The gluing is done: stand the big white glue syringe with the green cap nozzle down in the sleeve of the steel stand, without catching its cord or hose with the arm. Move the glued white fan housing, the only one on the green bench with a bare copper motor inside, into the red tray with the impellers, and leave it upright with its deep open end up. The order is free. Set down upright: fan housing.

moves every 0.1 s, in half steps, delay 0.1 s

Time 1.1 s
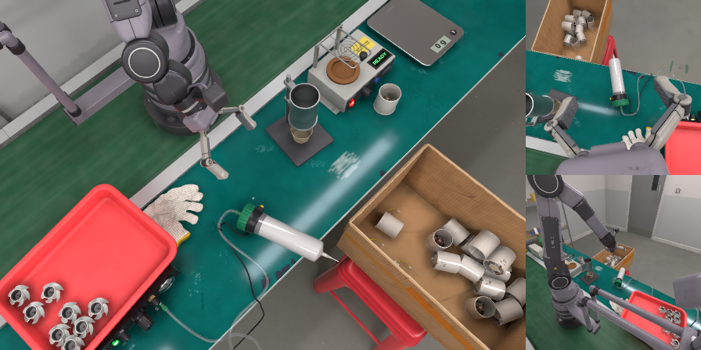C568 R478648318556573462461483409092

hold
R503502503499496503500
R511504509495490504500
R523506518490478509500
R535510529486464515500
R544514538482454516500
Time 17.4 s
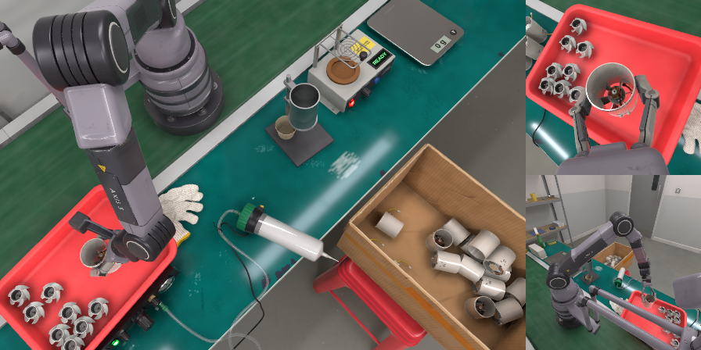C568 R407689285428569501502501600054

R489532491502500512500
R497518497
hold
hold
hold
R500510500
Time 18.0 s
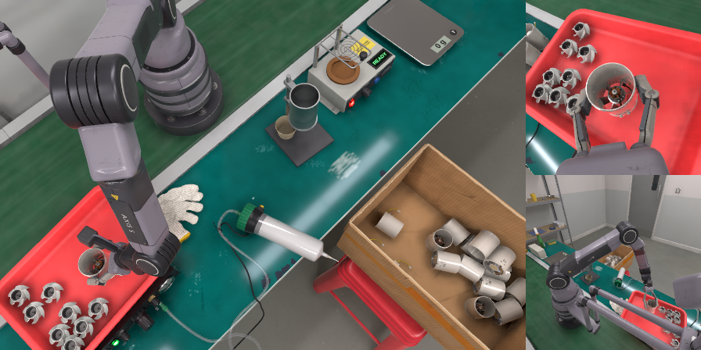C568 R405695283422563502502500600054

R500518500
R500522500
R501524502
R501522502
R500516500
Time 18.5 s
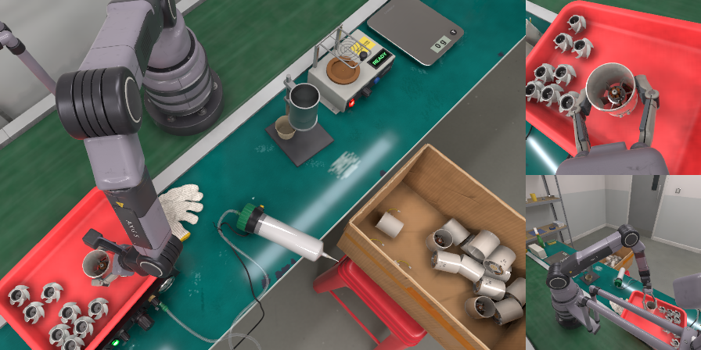C568 R405700283422563502502500600054

R499510498
R500506500500500500524
R500504500
hold
hold
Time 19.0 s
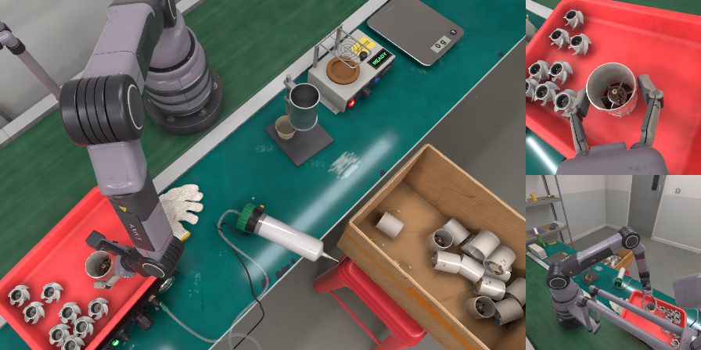C568 R405703283422563502502500600068

hold
hold
hold
hold
R511482501500500500514
R523464501499500498500
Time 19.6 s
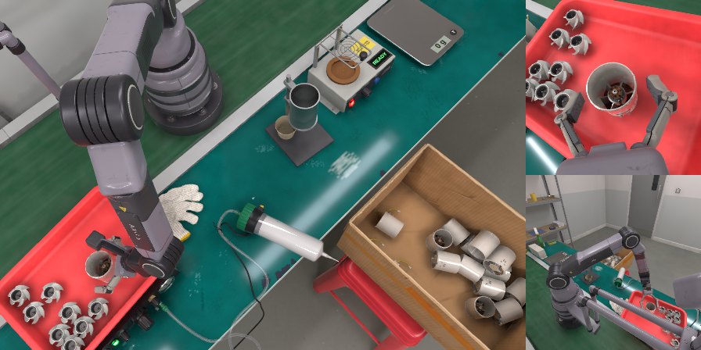C568 R405702283422563502502500600078

R539452504496504489500
R556446509493508479500
R568456513492508471500
R570474519493510466500
R571486525493512465500
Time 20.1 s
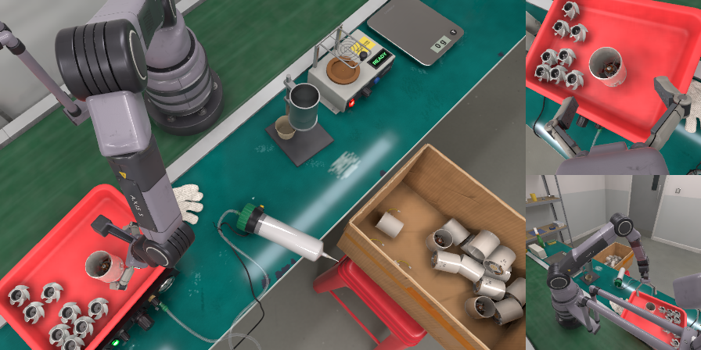C568 R419690285435576502508504600092

R573494529494512464500
R573500529494512464500
R571502529494512464500
R571504529494510464500
R573506529493510465500
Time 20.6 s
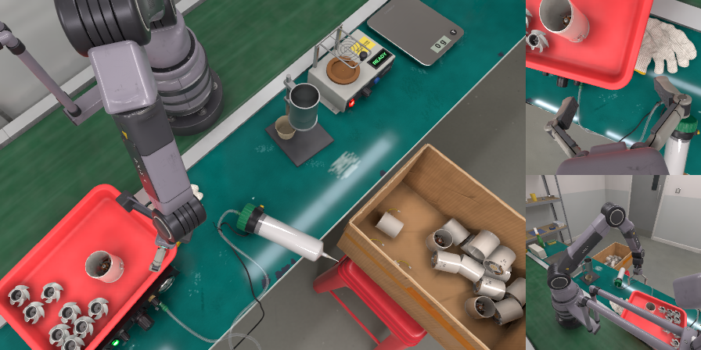C568 R440689293464593502520506598092

R573510531491512465500
R578512531489512466500
R580516532484512470500
R578520531479514473500
R570522527479512473500
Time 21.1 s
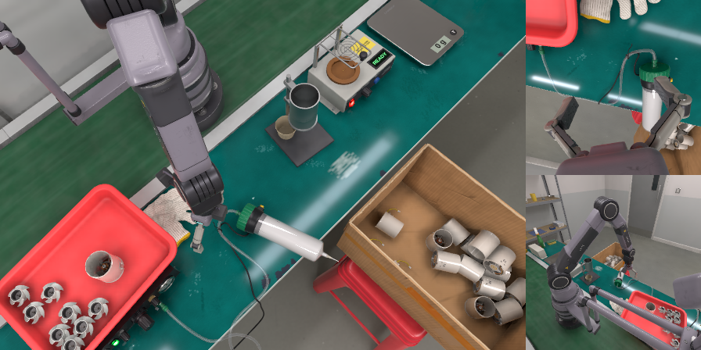C568 R463693302496599489535512593092

R559522520479510473500
R540518514485506480500
R528514514494502483500
R521514514499502484500
R520512510501502485500
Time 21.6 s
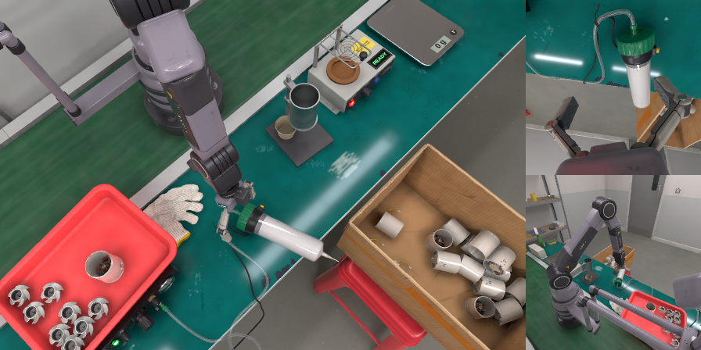C568 R474697305513596477542516589092

R520512508501502485500
R528522510504502480500
R535530511509500476500
R526530508509498482500
R510524505508500491500
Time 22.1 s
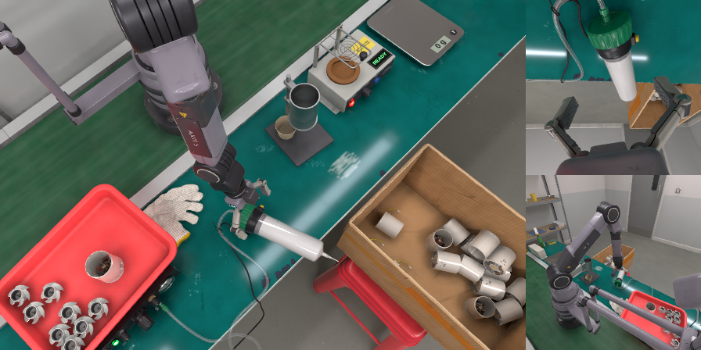C568 R482703308530594481545504589092

R503514501505500496500
hold
hold
R504516499500500500482
R511536496
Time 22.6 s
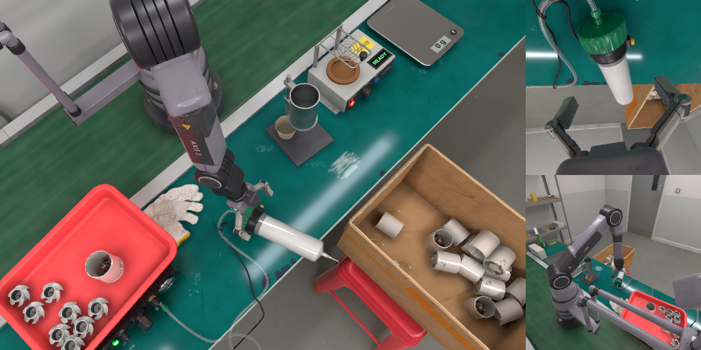C568 R482706308532593484545500589092

R518554492
R522564491
R518560492
R515548493
R511530496
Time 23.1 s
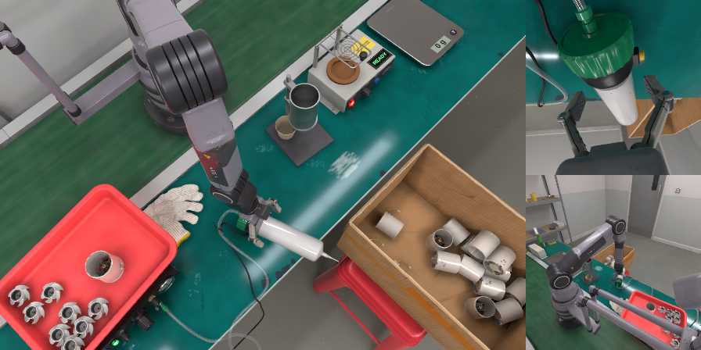C568 R487721306532593484545500589074

R508516497500498500460
R501508497500498500460
R500504500500500500460
R500502500500502500463
hold
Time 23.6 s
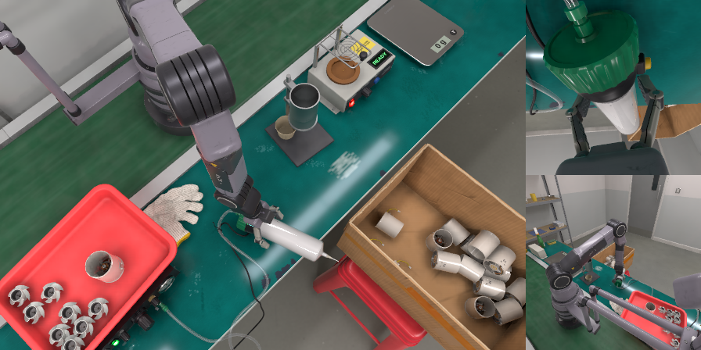C568 R489725306533593484544500590056

hold
hold
hold
hold
R500482500498500501500
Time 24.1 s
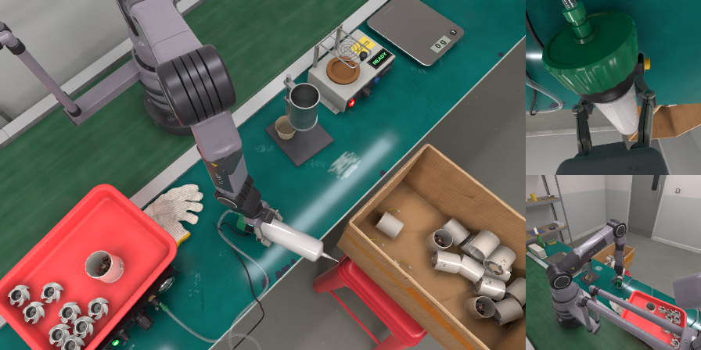C568 R488725306533593484545500589048

R501460504495500504500
R504434511494494515500
R504416520496488525500
R505416522495486531500
R504424520496486533500
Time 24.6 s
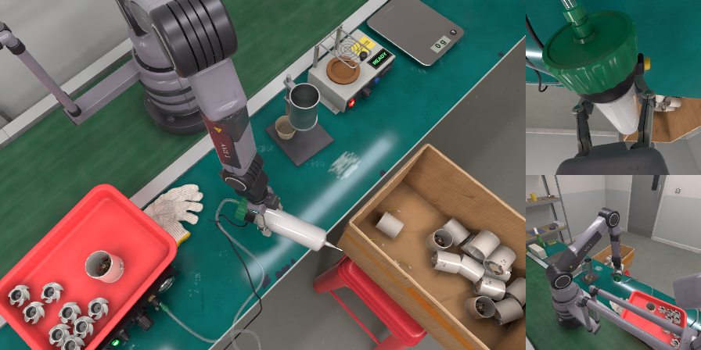C568 R489709309520596482539509592048

R505426522500486532500
R506426523502486531500
R508424523504484532500
R508424523502484533500
R508426525502484531500
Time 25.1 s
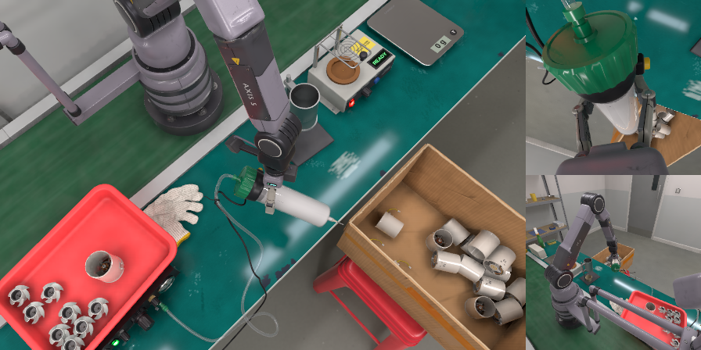C568 R491689315491598484521517596048

R507426527502484533500
R508428529502484533500
R510430530500484532500
R511430534498484532500
R510432537498484532500
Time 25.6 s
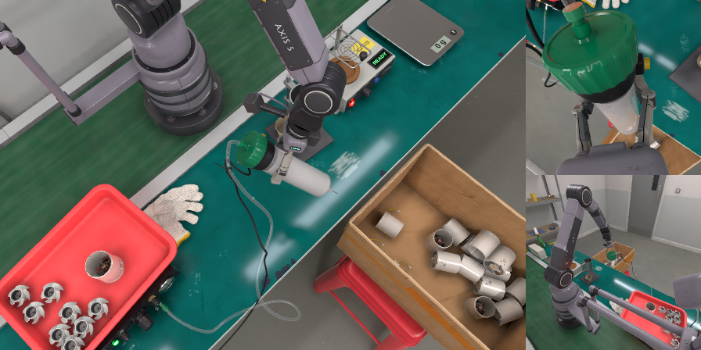C568 R493669323464592482500519598048

R511434541499484534500
R513438544499484534500
R514440548498484532500
R514444550498486532500
R516448554498486532500
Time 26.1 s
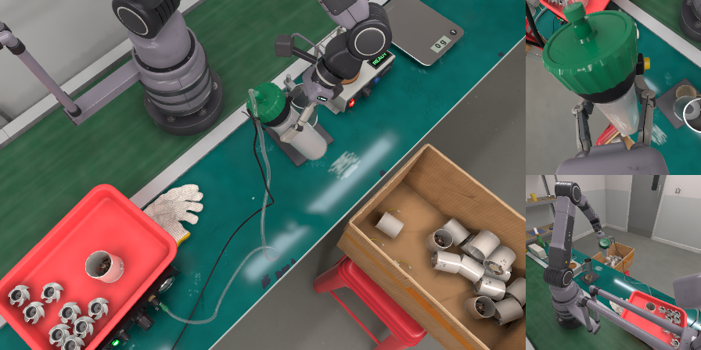C568 R497651336441576474479517596048

R517452558498484532500
R518458561499484534500
R519462565501484534500
R520468567501484534500
R520478567498486532500
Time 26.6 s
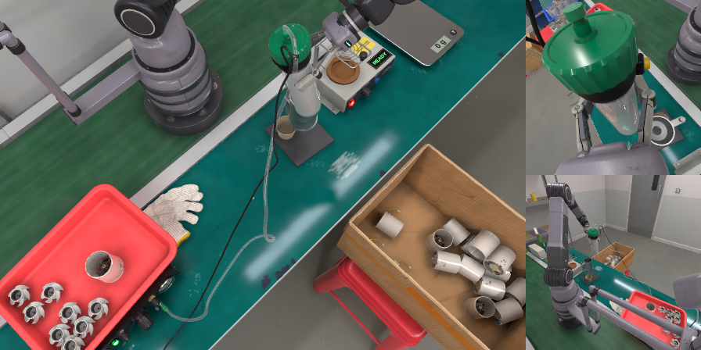C568 R502639353425554463460507591048

R519500565498488526500
R519526559498490520500
R513548538
R504556513
R501546502
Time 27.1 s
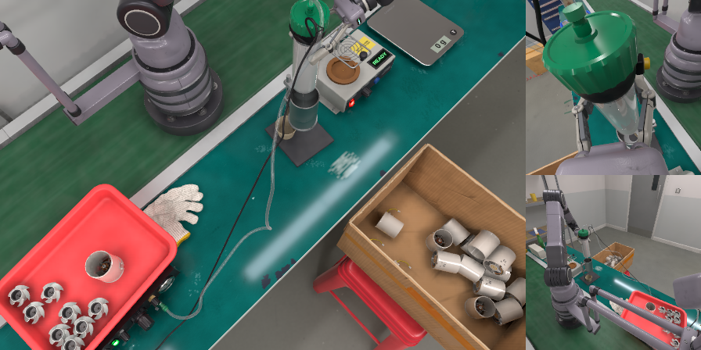C568 R507645367420539456452500588048

R500528500
R500512500
R500502500500500500500
hold
hold
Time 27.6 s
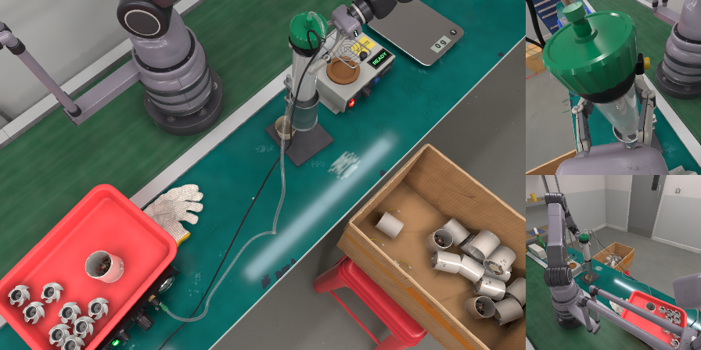C568 R507651367419540456452500588048

hold
R504506501
R508512499
R506514500
R504514499
